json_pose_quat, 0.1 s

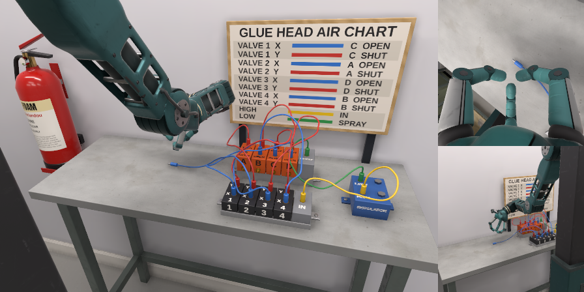R 528 136 89, 0 45 -89, 0 -89 -45, 20, tips 0 -18 136, 16 9 136, -15 9 136. Base. Camera -189 -326 534, 80 35 -48, 37 -93 -5
{"arm": {"position": [0.528, 0.136, 0.089], "rotation": [0.231, -0.973, 0.000, 0.002], "gripper": 0.020, "thumb": [0.000, -0.018, 0.136], "index": [0.016, 0.009, 0.136], "middle": [-0.015, 0.009, 0.136]}, "base": [0.000, 0.000, 0.000]}

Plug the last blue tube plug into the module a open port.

{"arm": {"position": [0.528, 0.136, 0.063], "thumb": [0.000, -0.018, 0.137], "index": [0.016, 0.009, 0.137], "middle": [-0.015, 0.010, 0.137]}}
